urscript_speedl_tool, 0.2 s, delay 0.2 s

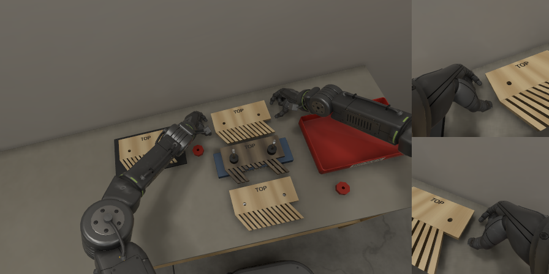R 146 790 472, -46 88 -10, -21 1 98, 27, tips 14 12 105, 13 67 106, 5 36 62, -8 34 55, -18 33 50. L -87 790 419, 45 88 11, 25 0 -97, 27, tips 13 -12 105, 12 -66 105, 5 -37 62, -8 -33 56, -18 -33 50. Base. Camera 814, -10 90 43, 99 11 0

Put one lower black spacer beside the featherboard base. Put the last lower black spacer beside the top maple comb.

speedl(in_tool([0.039, -0.012, -0.056, 0.06, -0.13, -0.25]), a=5) # right
rq_move(169) # right
set_thumb([0.000, 0.000, 0.000]) # right
set_index([0.000, 0.000, 0.000]) # right
set_middle([0.000, 0.000, 0.000]) # right
set_ring([0.000, 0.000, 0.000]) # right
set_little([0.000, 0.000, 0.000]) # right
speedl(in_tool([0.038, 0.009, -0.056, -0.09, -0.12, 0.28]), a=5) # left
rq_move(170) # left
set_thumb([0.000, 0.000, 0.000]) # left
set_index([0.000, 0.000, 0.000]) # left
set_middle([0.000, 0.000, 0.000]) # left
set_ring([0.000, 0.000, 0.000]) # left
set_little([0.000, 0.000, 0.000]) # left
set_base([0.000, 0.000, 0.00])
